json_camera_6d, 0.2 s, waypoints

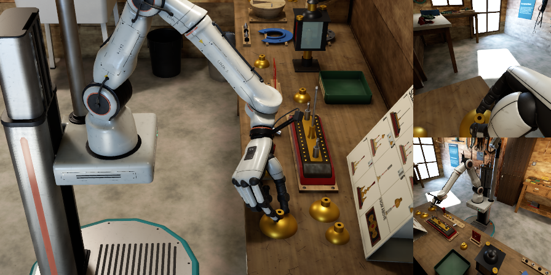R 183 191 1469, 43 89 14, -68 42 -60, 8, tips 21 42 177, 22 82 178, 9 62 105, -14 57 93, -30 56 84. Base. Camera 1040, -1 -82 -57
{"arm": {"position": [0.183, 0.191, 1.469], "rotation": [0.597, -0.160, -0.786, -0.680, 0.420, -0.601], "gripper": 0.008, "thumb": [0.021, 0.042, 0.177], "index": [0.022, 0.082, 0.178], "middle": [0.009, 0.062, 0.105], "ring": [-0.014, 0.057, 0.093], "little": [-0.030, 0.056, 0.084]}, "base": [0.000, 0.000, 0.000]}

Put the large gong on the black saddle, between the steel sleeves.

{"arm": {"position": [0.183, 0.190, 1.469], "rotation": [0.596, -0.161, -0.787, -0.680, 0.421, -0.601], "gripper": 0.000, "thumb": [0.022, 0.050, 0.175], "index": [0.023, 0.076, 0.176], "middle": [0.009, 0.062, 0.100], "ring": [-0.014, 0.057, 0.089], "little": [-0.029, 0.057, 0.080]}, "base": [0.000, 0.000, 0.000]}
